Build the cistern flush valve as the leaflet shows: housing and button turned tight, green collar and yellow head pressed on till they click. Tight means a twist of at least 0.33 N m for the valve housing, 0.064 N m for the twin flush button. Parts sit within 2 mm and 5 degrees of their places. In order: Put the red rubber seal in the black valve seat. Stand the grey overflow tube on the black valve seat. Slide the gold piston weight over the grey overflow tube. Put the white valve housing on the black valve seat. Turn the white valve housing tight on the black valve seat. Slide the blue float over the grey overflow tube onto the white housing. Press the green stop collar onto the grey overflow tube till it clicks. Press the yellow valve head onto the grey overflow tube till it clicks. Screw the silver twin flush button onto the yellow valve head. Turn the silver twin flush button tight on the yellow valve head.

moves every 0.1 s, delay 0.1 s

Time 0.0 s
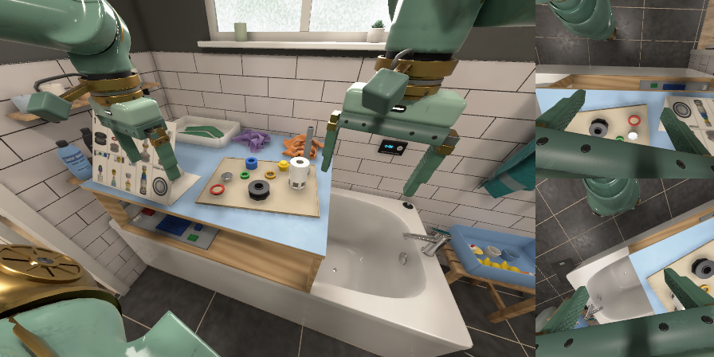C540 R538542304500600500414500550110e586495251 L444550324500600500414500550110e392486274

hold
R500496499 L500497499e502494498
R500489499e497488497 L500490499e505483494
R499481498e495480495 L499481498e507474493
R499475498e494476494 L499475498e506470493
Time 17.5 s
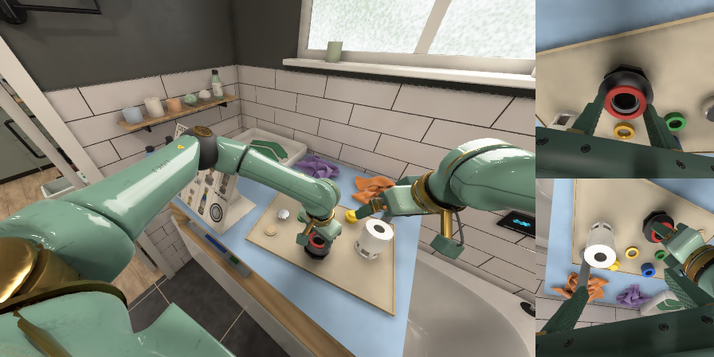C540 R569581319497589546400500494110e617526239 L541625330517598512442500582057e464546336

L500505500
L499504500
L500503500
hold
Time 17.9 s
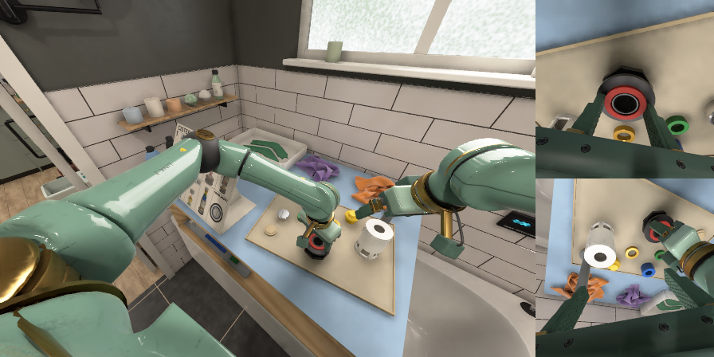C540 R569581319497589546400500494110e617526239 L541627331517598512442500582057e465547335

hold
L500500500500500500500
R500500500
hold
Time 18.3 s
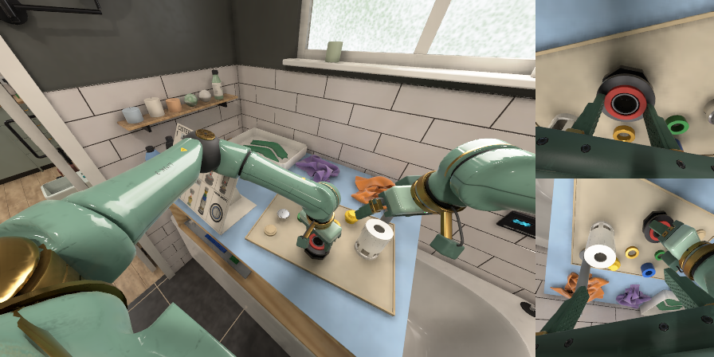C540 R569581319497589546400500494110e617526239 L541627331517598513442499582057e465547335

hold
L500500500500500500521
hold
hold
hold
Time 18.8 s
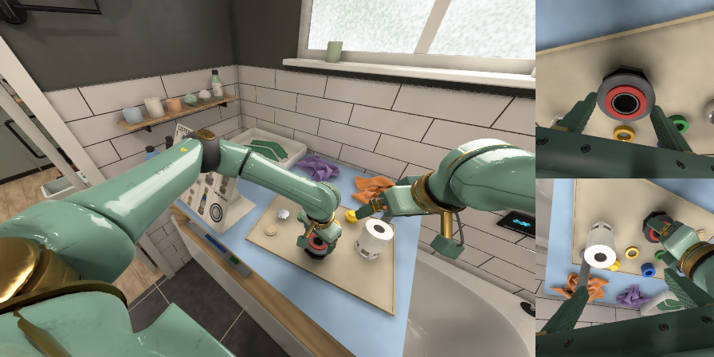C540 R569581319497589546400500494110e617526239 L541627331517598513442499582078e465547335

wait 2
R510506503501496500500 L499492499499500499500
R521513507503492500500 L499483500499501499500
R532516510504489500500 L498478504500504498500
R539515511505487501460 L496479509502508496500
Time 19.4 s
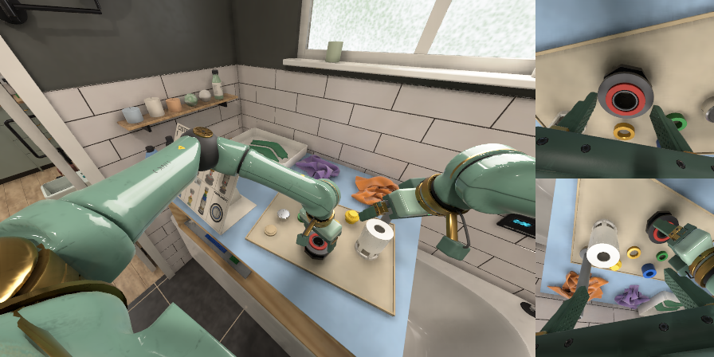C540 R573583320495588547401500489110e619530236 L541624331518598512443500582078e464545336

R543515512506485502460 L491481518503511495500
R543515511506485502460 L486483527504514494500
R541519511506485502472 L484486533504516493500
R538524510506485502500 L482490535504516492500
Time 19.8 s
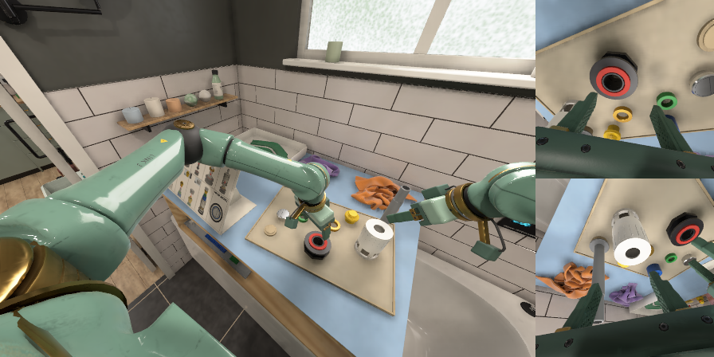C540 R590590325483584551405500469070e623541229 L538616338526596512456501590078e454543337

R533531508506485502500 L482492535503516492500
R526536507505485502500 L483492534503516493500
R518541507505486503500 L484490532502515493500
R510541508505486503500 L485490527502513494500
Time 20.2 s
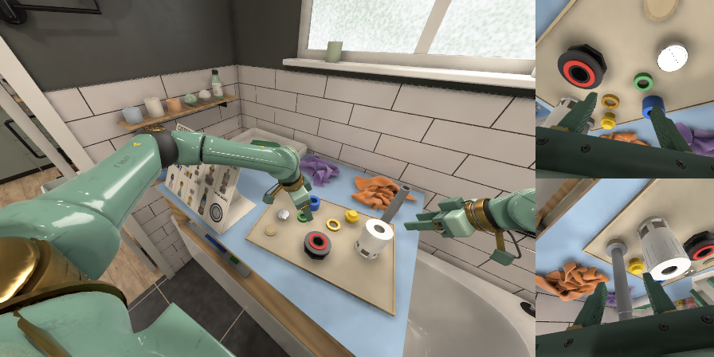C540 R605603329468579552414500449053e622553228 L531612352538592508479501598078e439546337

R502534510504488502500 L491493516501508496500
R495524512503491502500
R494512508 L500500500
R497504502501499500500
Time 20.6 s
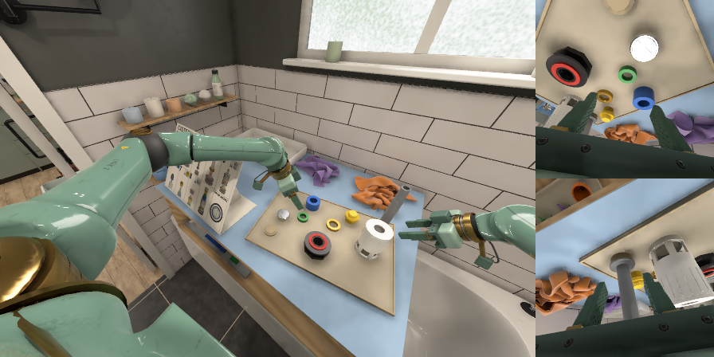C540 R607617333456575550424499435053e616564236 L527610360544590503491501600078e434547336

hold
hold
hold
hold
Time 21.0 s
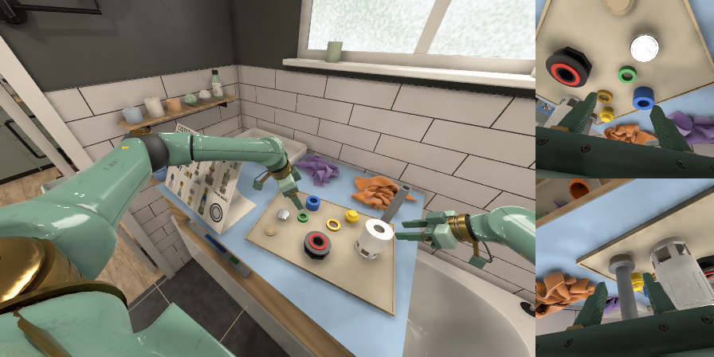C540 R606618334456574550425500434053e615564237 L527610360544590503491501600078e434547336

R499499500
R499498500
hold
hold
hold
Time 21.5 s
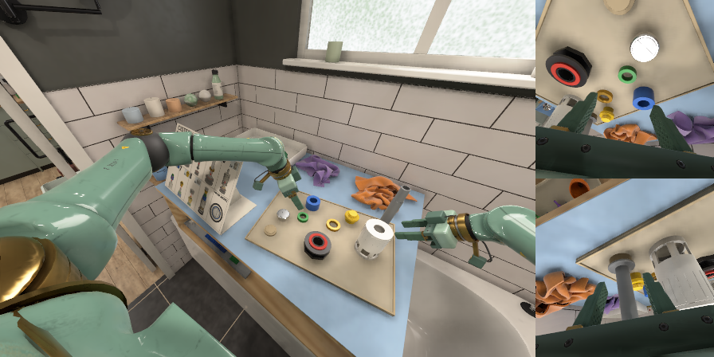C540 R606618334456575550425500434053e615564237 L527610360544590503491501600078e434547336

R492506511
R485513522
R481517525
R483515521
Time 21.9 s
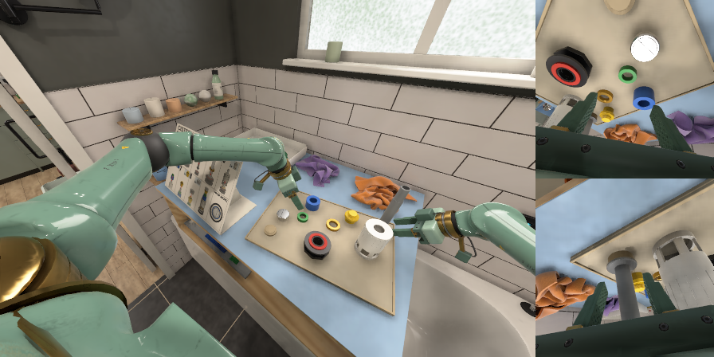C540 R602621340456574550425500434053e611566242 L527610360544590503491501600078e434547336

R488510513
R493505507
hold
hold
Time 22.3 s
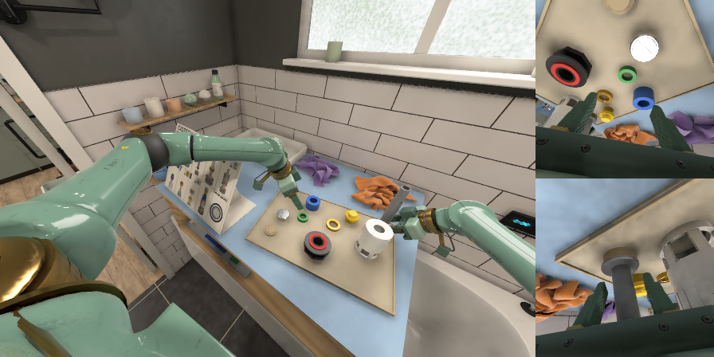C540 R598625345456574550425500434053e603568249 L527610360544590503491501600078e434547336

R500500500
R500500500500500500460
R500500500500500500460
R500499500500500500460
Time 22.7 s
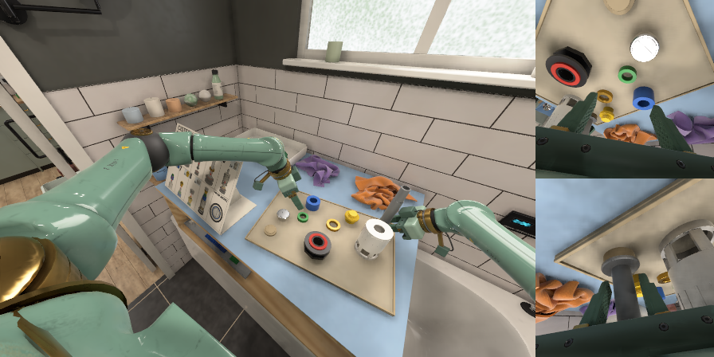C540 R598626345456574550425500434029e603568250 L527610360544590503491501600078e434547336

hold
hold
hold
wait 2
R499492499
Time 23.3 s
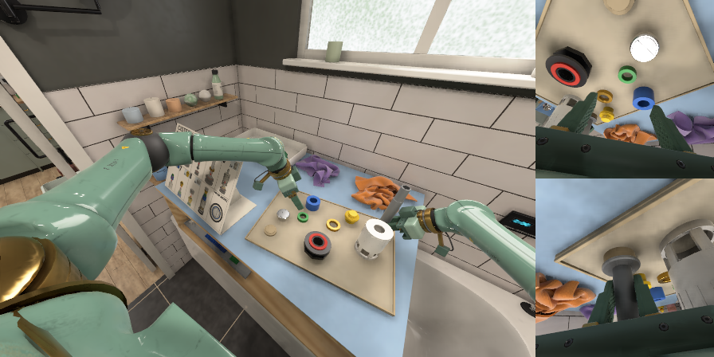C540 R598625345456575550425500434027e603568250 L527610360544590503491501600078e434547336

R500484499501500500500
R500476499e512486494
R499474499e511484496
R497474501e508486498
